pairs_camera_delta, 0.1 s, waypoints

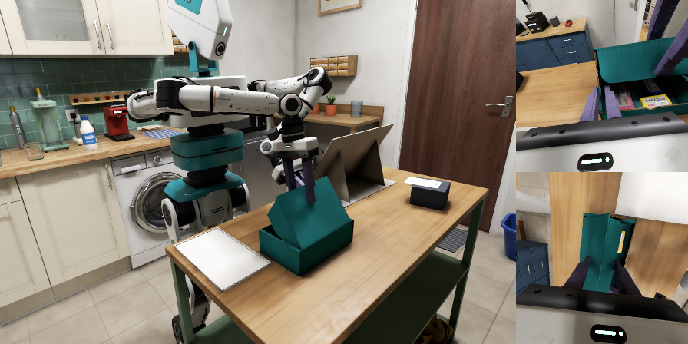R 125 72 837, 17 97 18, -63 -4 77, 54. L 196 91 945, 60 67 -45, -74 25 -62, 14. Base. Camera 504, -4 -95 -32

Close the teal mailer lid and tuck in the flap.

R: position x=+0 y=+1 z=+0 rotation rx=+0.3 ry=-0.4 rz=+0.3 grip=-1 | L: position x=-15 y=-12 z=+23 rotation rx=+11.3 ry=-3.4 rz=+8.5 | base forward=+0 left=+0 turn_left=+0.0
